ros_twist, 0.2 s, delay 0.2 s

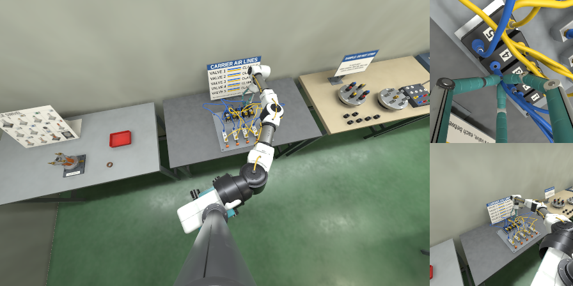R 567 -599 122, -5 30 -95, -16 94 30, 4, tips 0 -8 199, 8 5 200, -6 4 199. Base. Head -28 69. Camera 28 -39 1140, 32 -16 -93, -46 -89 0

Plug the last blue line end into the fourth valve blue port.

twist: {linear: {x: -0.001, y: -0.002, z: -0.025}, angular: {x: 0.00, y: 0.00, z: 0.00}}
gripper: {position: 0.005}
thumb: {thumb_x: 0.000, thumb_y: 0.000, thumb_z: 0.000}
index: {index_x: 0.000, index_y: 0.000, index_z: 0.000}
middle: {middle_x: 0.000, middle_y: 0.000, middle_z: 0.000}
cmd_vel: {linear: {x: 0.000, y: 0.000}, angular: {z: 0.00}}
head: {pan: 0.00, tilt: 0.00}
